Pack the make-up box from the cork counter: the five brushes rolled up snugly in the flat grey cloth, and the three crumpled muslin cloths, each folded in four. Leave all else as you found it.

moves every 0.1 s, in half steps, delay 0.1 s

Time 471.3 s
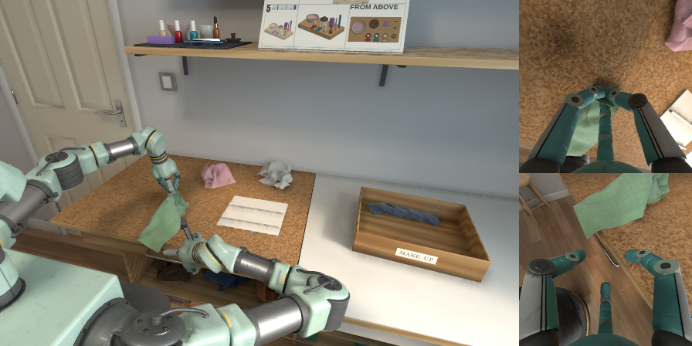C528 R444660420441556558581541542068t500457647i536521647m464521647e541631355 L421646492512597521561476576000t500506647i506497648m491494649e368590425

R450500526500486500500
R454500525500488500500
R456500523500488498500
R460498523500492498500
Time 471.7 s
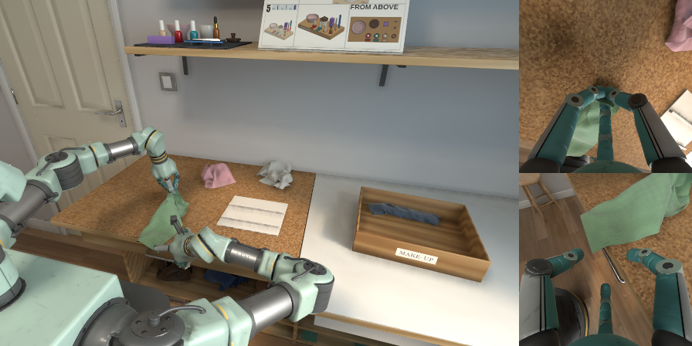C528 R435661425437557552577541549072t500456647i537522647m462522647e535630363 L421646492512597521561476576000t500506647i506497648m491494649e368590425

R462498521
R464498519
R467496518
R471494518
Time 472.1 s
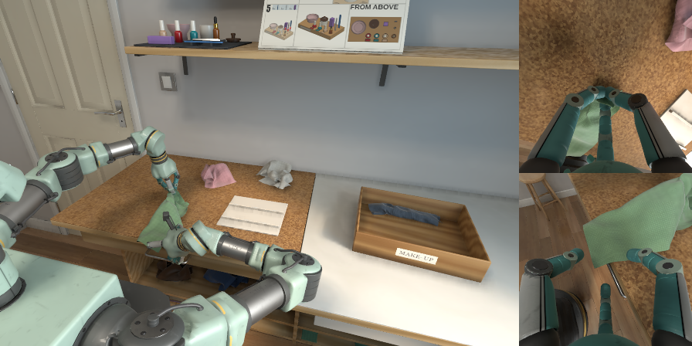C528 R427661430435557550576541551072t500456647i537522647m462522647e528630371 L421646492512597521561476576000t500506647i506497648m491494649e368590425

R471494516
R473496514
R475496512
R477494510
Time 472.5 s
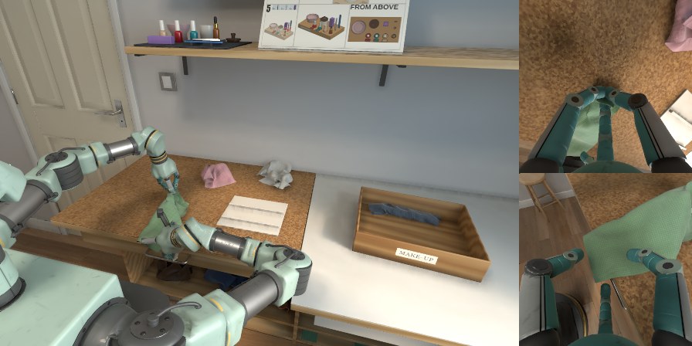C528 R422661433435557550576541551072t500456647i537522647m462522647e524630374 L421646492512597521561476576000t500506647i506497648m491494649e368590425

R477492508
R481490507
R486490505t500501500m501500500
R492490501t500505499i495497499m505497499
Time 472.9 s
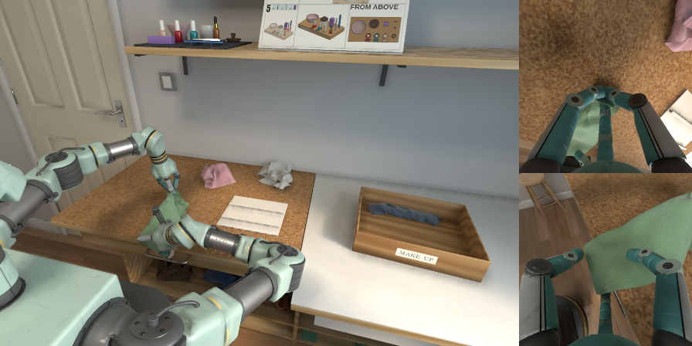C528 R419660435435557550576541551072t500456647i537522647m462522647e521630377 L421646492512597521561476576000t500506647i506497648m491494649e368590425

R496490498498502500500t500504500i497498500m503498500
R498490496498504498500t500502500i499500500m501499500
R500490496498504498500t500504500i496498500m505497500
R500492496498504498500i497498500m503498500
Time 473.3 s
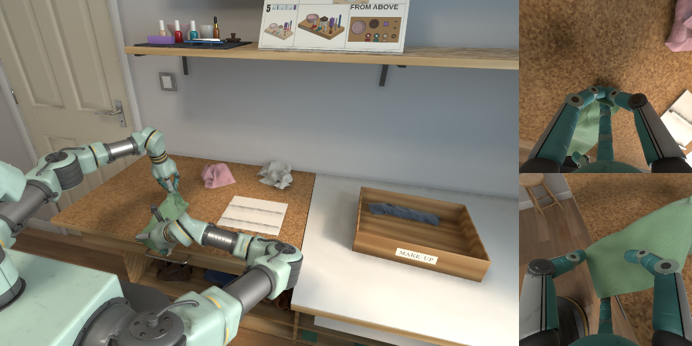C528 R418658435436558550576541550065t500460647i535520646m465520646e520629378 L421646492512597521561476576000t500506647i506497648m491494649e368590425

R502494494t500505500i496498500m504497500
R502494494498504498500t500505500i496498500m504498500
Rt500505500i496498500m504498500
R502494496498504498500t500505500i496498500m504498500
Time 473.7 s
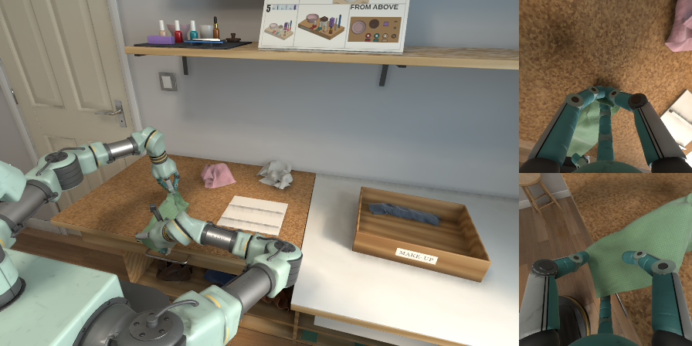C528 R419658434438559551578540548053t500466647i530518646m470517646e520628378 L421646492512597521561476576000t500506647i506497648m491494649e368590425

R502496494498504498500t500505500i496498500m504498500
R502496494498504498500t500505500i497498500m504498500
R503496492498504498500t500505500i493496500m504498500
Rt500505500i497498500m504497500
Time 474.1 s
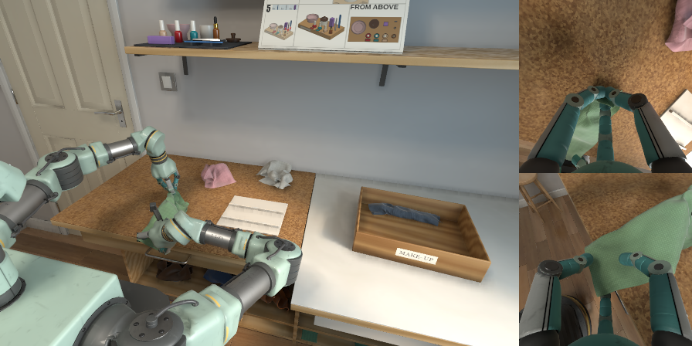C528 R419657434440560552579540546043t500472646i526516646m474515646e520627378 L421646492512597521561476576000t500506647i506497648m491494649e368590425

R504498494498504498500t500505500i494496500m504497500
R504498494t500505500m504497500
R505500492498504498500t500505500i493496500m504498500
R503500492498504498500t500505500i496498500m504498500
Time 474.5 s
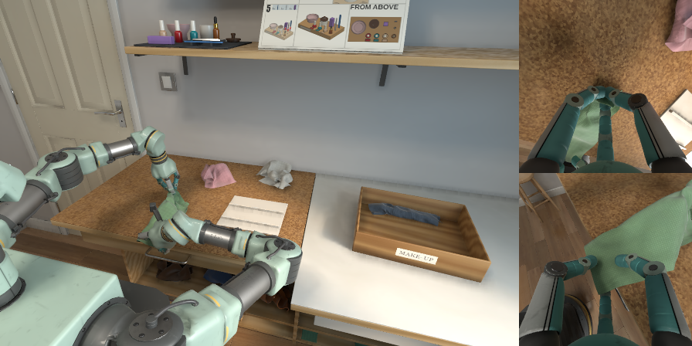C528 R420657433442562553581540543029t500479646i520511646m479512647e520627379 L421646492512597521561476576000t500506647i506497648m491494649e368590425

R503500492t500505500i496498500m504498500
R503500492500504498500t500505500i496498500m504498500
R505500492500504498500t500505500i496498500m504498500
R505500492498504498500t500505500i496497500m504498500
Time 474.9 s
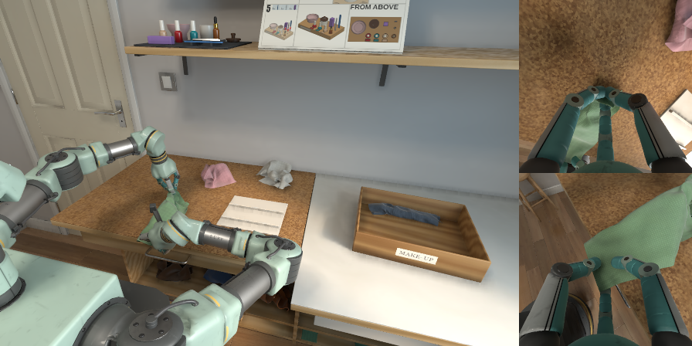C528 R421658432443563553582539542019t500484647i515509646m483510647e520627379 L421646492512597521561476576000t500506647i506497648m491494649e368590425

R504500494498504498500t500505500i496497500m504497500
Rt500505500i496497500m504497500
Rt500505500i496498500m505497500
R498498496t500505500i495498500m505498500
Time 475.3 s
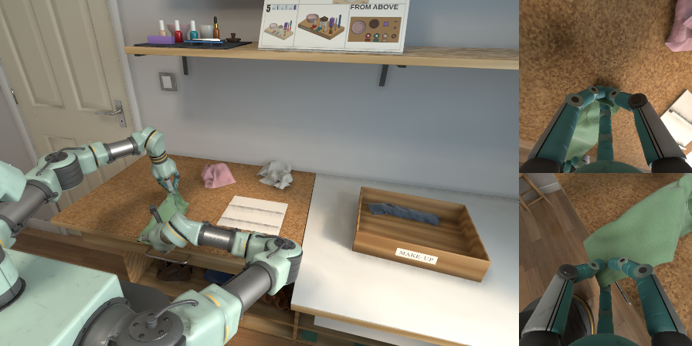C528 R421658432445564554584539539008t500491647i511506647m488507647e520627379 L421646492512597521561476576000t500506647i506497648m491494649e368590425

Rt500505500i495498500m505497500
Rt500506500i495497500m505497500
R500498498t500506499i494496499m507496499
Ri493496499m503498498
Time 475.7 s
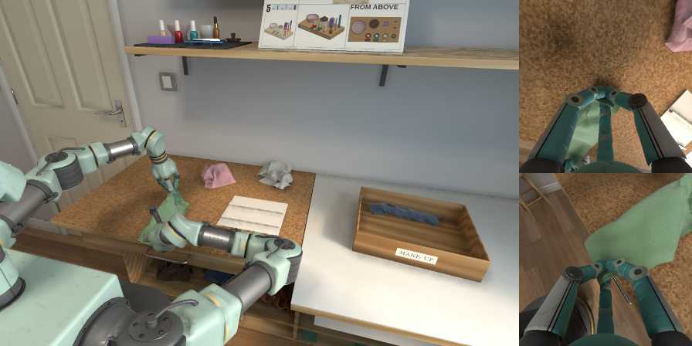C528 R421658431445564554584538539001t500494649i507504648m490506649e520627379 L421646492512597521561476576000t500506647i506497648m491494649e368590425

Rt500507496i493496496m508495495
Rt500512494i488493492m514491492
Rt500515492i483490488m519488488
Rt500516492i482490488m520487488
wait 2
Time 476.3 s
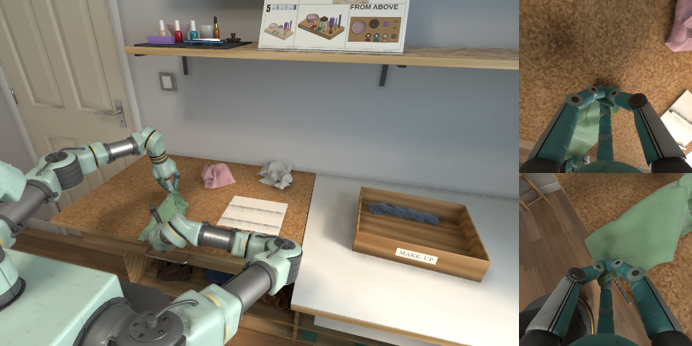C528 R421658431445564554584538539000t500496648i506504648m490507649e520627379 L421646492512597521561476576000t500506647i506497648m491494649e368590425

Rt500515491
R500498498m520487487
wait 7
L498510498
L496524500
L494534502
R500498498 L494532502
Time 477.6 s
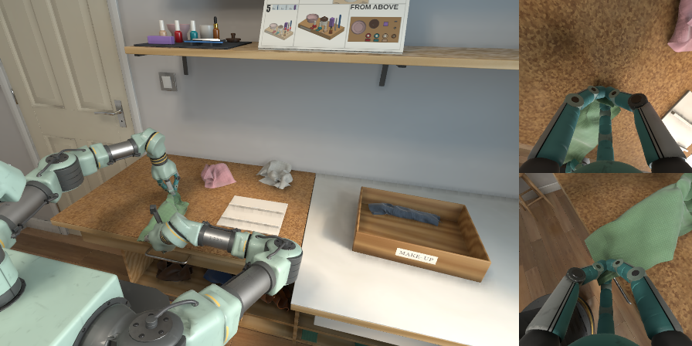C528 R421658431445564554584538539000t500496648i506504648m490507649e520627378 L420650492512597521561476576000t500506647i506497648m491494649e368593425

L496524500
L498516500t500487493m519512488
Lt500494496i491504493m512507492
Lt500509498i505496497m498499496
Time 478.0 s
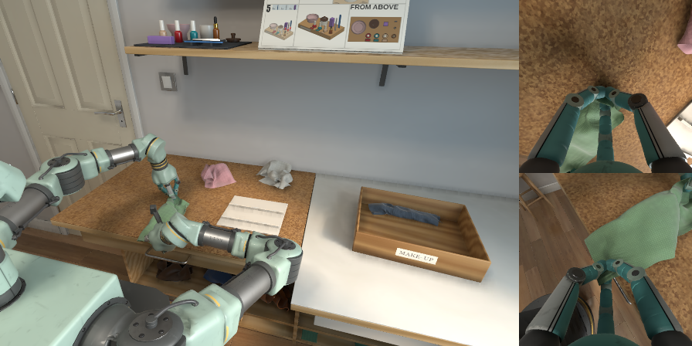C528 R422658431445564554584538539000t500496648i506504648m490507649e520627378 L420653493512597521561476576000t500506647i506497648m491494649e368595425

Lt500515499i515491499m489494498
Lt500516500i517490501m487493499
Lt500513501i513492502
Lt500507500i505497500
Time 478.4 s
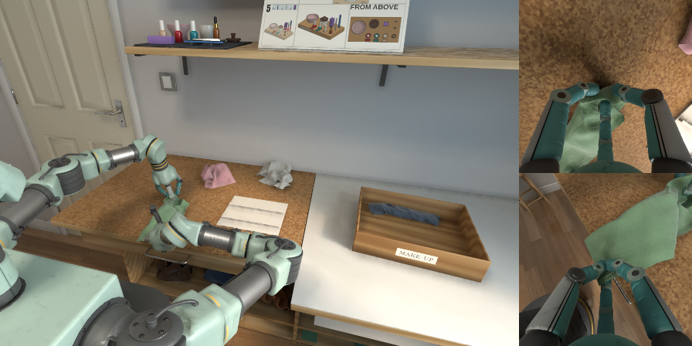C528 R422658431445564554584538539000t500496648i506504648m490507649e520627378 L420654493512597521561476576028t500521646i519489646m481489646e368595425

Lt500503500i501499500m498499500
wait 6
L498496496502502498500t500504500i504498500m496498500
L498488496504506498500t500510500i509495500m491495500
L494476496506512498500
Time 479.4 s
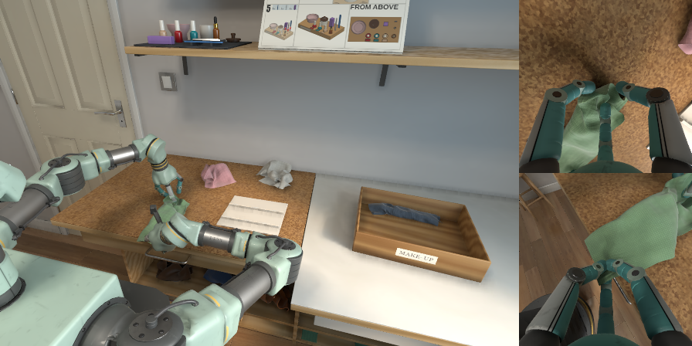C528 R422658431445564554584538539000t500496648i506504648m490507649e520627378 L420653493512597522561476575040t500528646i524486647m476486646e367595425

L492460495508516499500
L488448495508518497500
L488444495510518497500
L484448495510518497500t500504500i504498500m496498500
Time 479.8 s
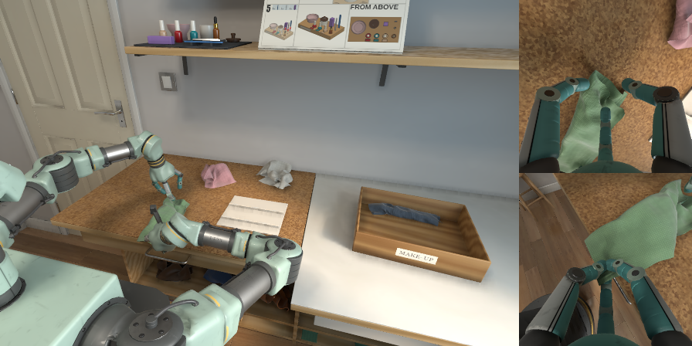C528 R422658431445564554584538539000t500496648i506504648m490507649e520627378 L419647493516596525567471568055t500536646i531482647m469482646e361591425

L481460491512524497500t500505500i505497500m496497500
R502496496 L475468486516530495500i504498500m496498500
R502494496 L466474475518536495500
R504492496 L458478465521538494500
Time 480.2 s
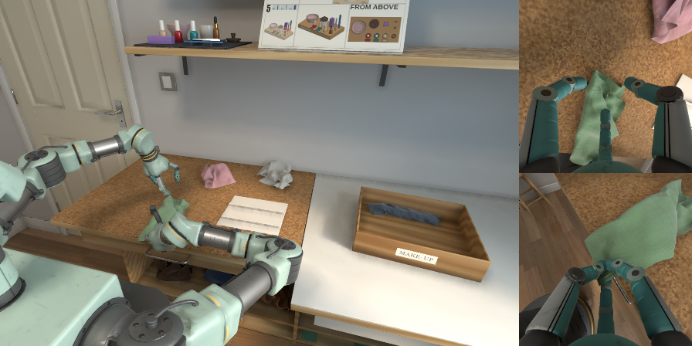C528 R422658431445564554584539539000t500496648i506504648m490507649e520627378 L416641492521593529575466557064t500540646i535480647m466480646e354589424

R506492494 L453478454521540494500
R508492495 L450480446521540494500
R511490493 L446482440520538496500
R512488495 L447484436520538496500
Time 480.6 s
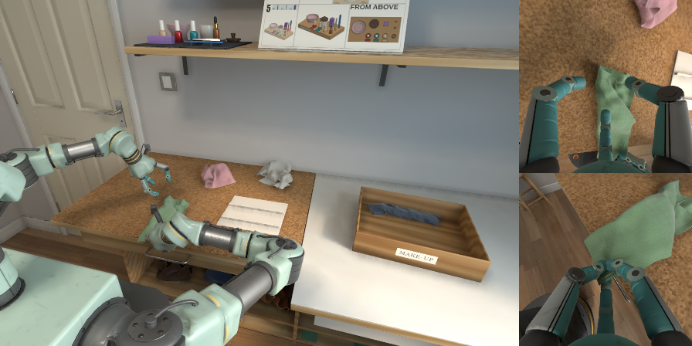C528 R422657431445564554584538539000t500496648i506504648m490507649e521626378 L409637485531588535584457533065t500541646i535480647m465480646e335590420

R513486493 L447486434521538494500
R513486493 L451490434519540493500
R515486491 L457492435519540493500
R515486491 L463494437518538495500t500503500i503498500m497498500
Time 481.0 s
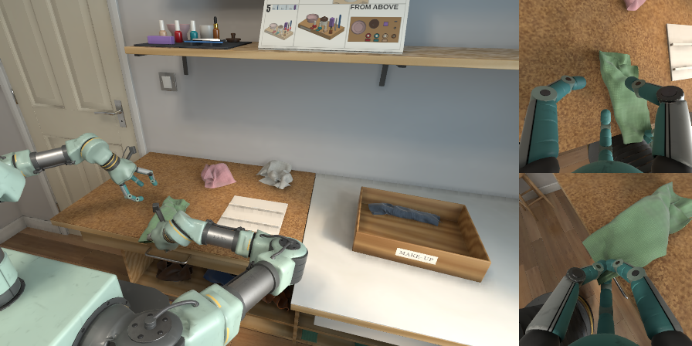C528 R425655430445564554584538539000t500496648i506504648m490507649e524624377 L399635473544582537587451504065t500541646i535480647m465480646e313594410

R517486491 L470498440518536495500
R517486491 L474500442518534495500
R517484491 L478504442518534495500
R517484491 L478508442518534495500
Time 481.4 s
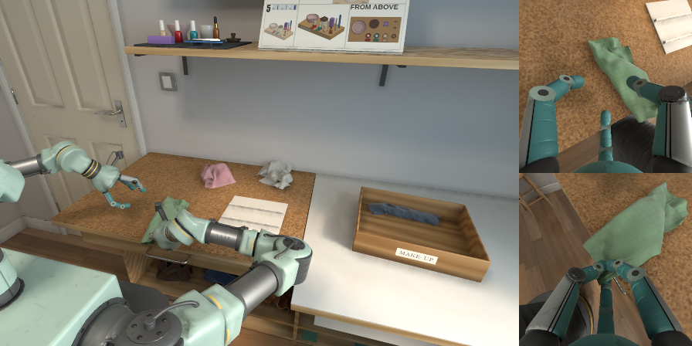C528 R427654429445564554584538539000t500496648i506504648m490507649e526623375 L393635463554576535584450480071t500543646i538478647m462478646e302598402

L480514442516534495500
L480518444516534495500
L480520444516532495500
R502498498 L480524444516532495500
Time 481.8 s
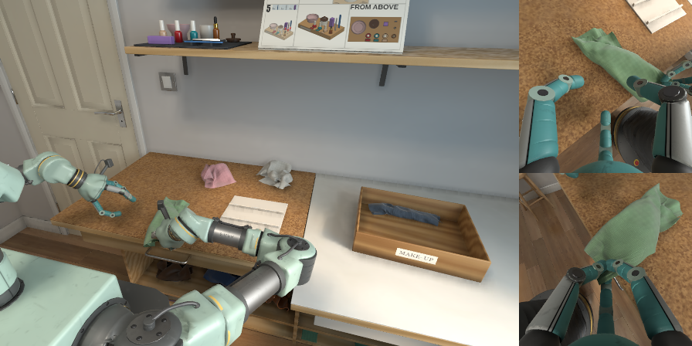C528 R429652428445564554584538539000t500496648i506504648m490507649e527622374 L390637454562572532577451460072t500543646i538478647m462478646e296600396

L480526442516532495500
L482530443518534495500
L482534443518534495500
L484538441516534495500
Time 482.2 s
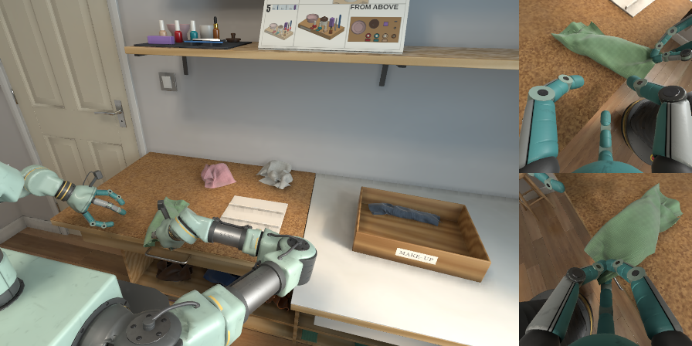C528 R429652428445564554584538539000t500496648i506504648m490507649e528622374 L386643443571566525565454439072t500543646i538478647m462478646e288605385

L484540443516534495500
L486540445516532495500
L491528461512522497500
hold
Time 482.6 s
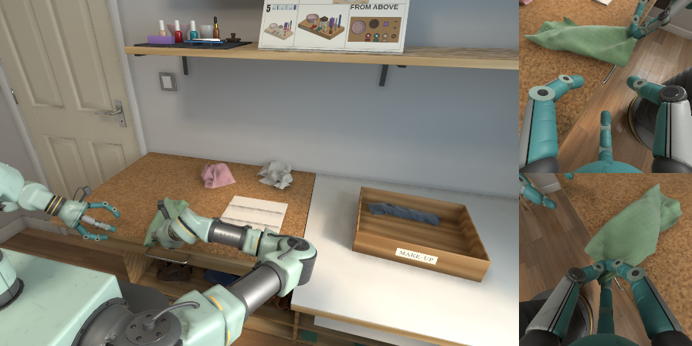C528 R429652428445564554584538539000t500496648i506504648m490507649e528622374 L384649435576562518551459425072t500543646i538478647m462478646e284607380

hold
hold
hold
hold
hold
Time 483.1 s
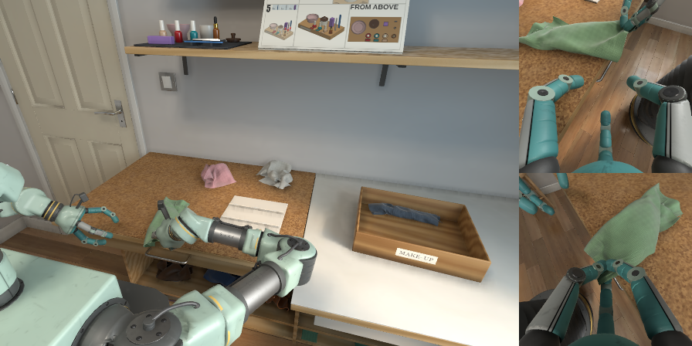C528 R429652428445564554584538539000t500496648i506504648m490507649e528622374 L383651432577561516547461421072t500543646i538478647m462478646e284607379

L502498496
L504498496
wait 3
R504476502496510504500 Lt500496500i496502500m504502500
R507456509493518508500 Lt500495500
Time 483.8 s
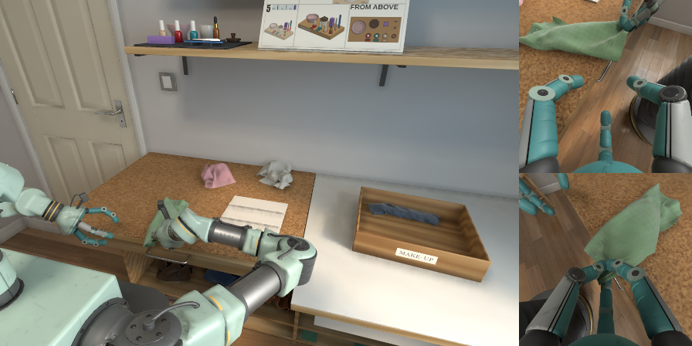C528 R429652428445564554584538539000t500496648i506504648m490507649e528622374 L384651432577561516547461421072t500543646i538478647m462478646e284607379

R509440513491526509500 Lt500495500i496503500m504502500
R511440515491526511500 L500496498t500498500
R511438515491528511500 Lt500494499i492504498m508504499
R513440517491528511500 Lt500498500i497501500m502501500
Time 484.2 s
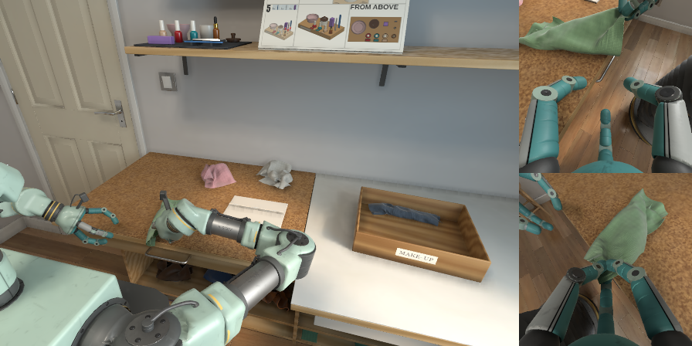C528 R430644430449564558586544527000t500496648i506504648m490507649e527618376 L384651432577561516547461421062t500538647i534481647m466480646e284607379

R515440519491528509500 Lt500501500i500499500
R515440519491528511500
R515440519491528511500 Lm498499500
R516442521491528511500 L502496498498500500500t500496500i497502500m503502500
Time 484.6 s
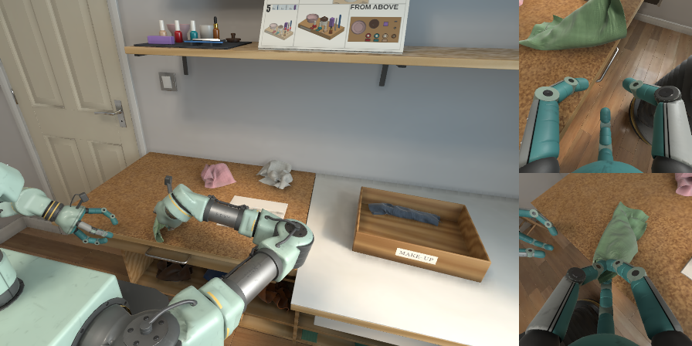C528 R433633435456564563585552507000t500496648i506504648m490507649e525610379 L384651432577561516547461421058t500538646i532481646m468481646e284607379

R518444523489530511500 L504494498490492497500t500497500
R520442526489534513500 L506488500481484493500t500494499i492505498m508505498
R520442530489536515500 L508480503473480488500t500499500i499501500m501501500
R522440534489538515500 L512472505469478488500t500495499i495503499m505503499
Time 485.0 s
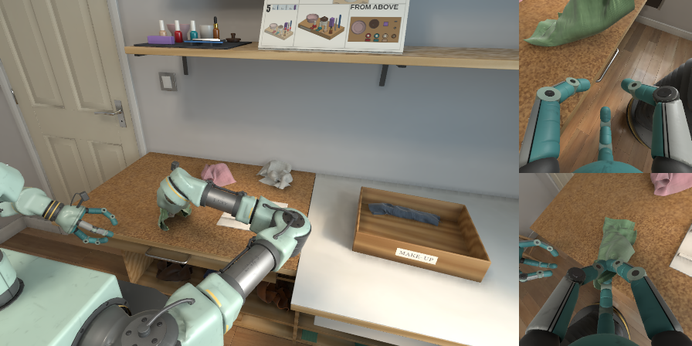C528 R436623439463566566581558488000t500496648i506504648m490507649e522603381 L384650433578560516550454427048t500533646i527484645m473484646e284607379

R525440536489538515500 L516464507469478488500t500501501i502499501m498499501
R525442536487536513500 L519458511469476488500t500501501
R527442536489536513500 L521452512469476488500
R527444536489536513500 L523448512469476488500
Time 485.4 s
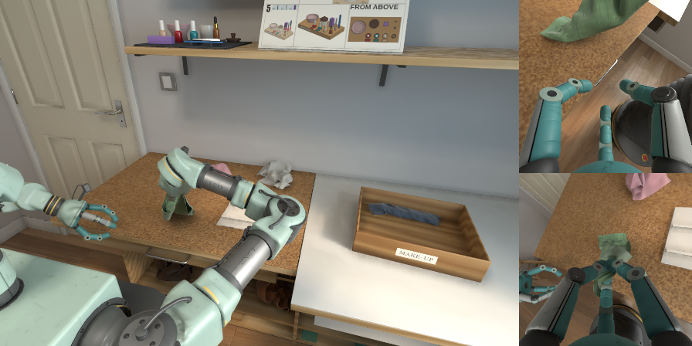C528 R440615445471567568572562469000t500496648i506504648m491507649e520598383 L386645434580558515555439442048t500533646i527484646m473484646e285607380

R526446532489538515500 L525444514469478488500
R524450530487538515500 L527444514469478488500
R522454524487538515500 L529444514469478488500
R519458519489536513500 L529446514469476488500
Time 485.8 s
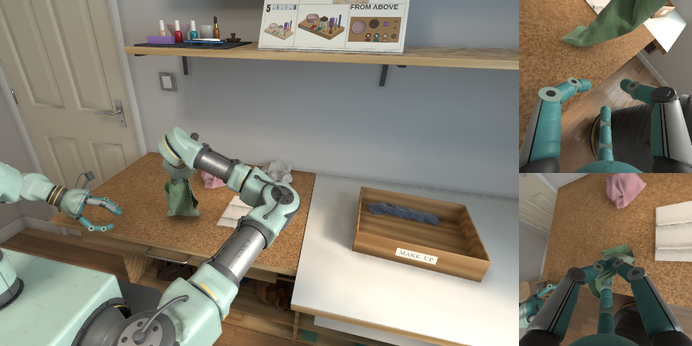C528 R445606452481570568557565449000t500496648i506504648m491508649e516590384 L390636437582555516556426463050t500533647i528484646m472484646e287605384

R517460515491532513500 L529448514471476488500e516484527
R515462511491528511500 L527452514471476488500
R513464509491526511500 L529456514469478488500
R513464509491524509500 L529460512469478488500
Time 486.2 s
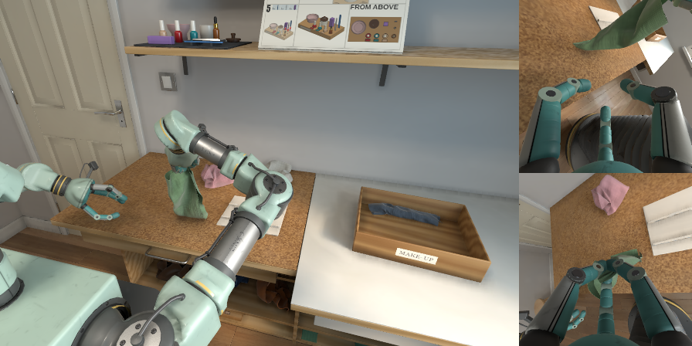C528 R448599455488574566540565435000t500496648i506504648m491508649e512584386 L395627440584552518554417486050t500533647i528484646m472484646e289603388

R511468509493524510500 L531462512469478488500
R513468509493524510500 L533462512469476488500
R512470507493524510500 L535462515469476488500
R512470505491524509500 L537464513469476488500
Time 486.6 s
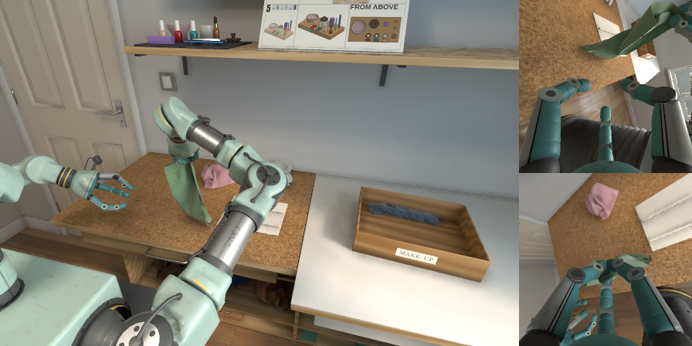C528 R450594457493577564526563427000t500496648i506504648m491508649e508578386 L400621443585549520548413509050t500533647i528484646m472484646e292601392

R510472505491524509500 L537464513469478488500
R510472505491524509500 L539464513469478488500
R508474503493524510500e476470500 L541464515469478488500
R510476503493524510500e478464496 L543466515471476488500
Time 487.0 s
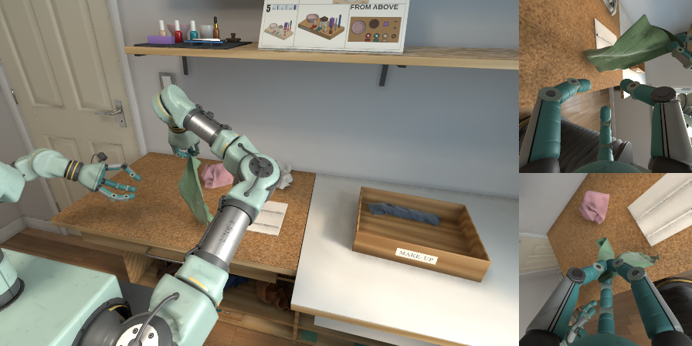C528 R452589459498580560511560421000t500496648i506504649m491508649e504573386 L406615446586547522539414532050t500533647i528484646m472484646e297599396

R510478501493524510500 L543466513469476488500
R508480501493524510500 L545466513469476488500
R506482498491524509500 L547468514469476488500
R504484500491522509500 L545470515471478488500
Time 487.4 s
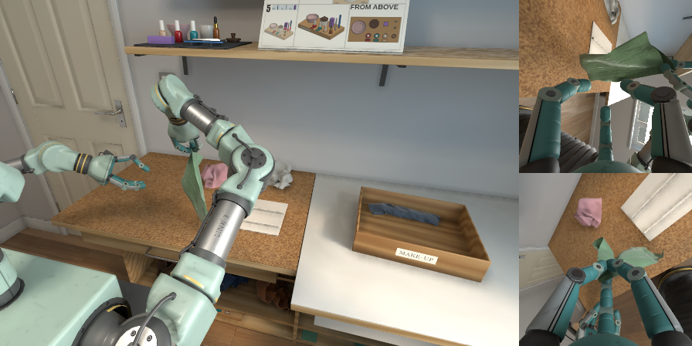C528 R453586459502583556494556418000t500496648i506504649m491508649e500567385 L415609449586545526525420555050t500533647i528484646m472484646e304595403

R504490498494516506500 L531478510481484491500
L516486503490492495500
hold
hold
